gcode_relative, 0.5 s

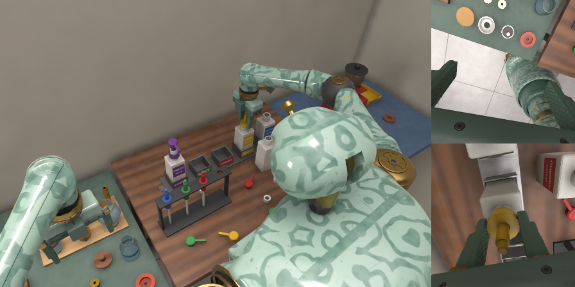R 603 -334 163, 0 1 -100, -100 5 0, 36. L 388 339 329, 0 0 -100, -1 -100 0, 110. Base. Camera -65 345 993, 55 -44 -71, -61 -79 2

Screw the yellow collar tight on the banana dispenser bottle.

T1 G91 G1 X0.1 Y0.1 Z0.0 A-0.3 B0.4 C-0.1 S50.3
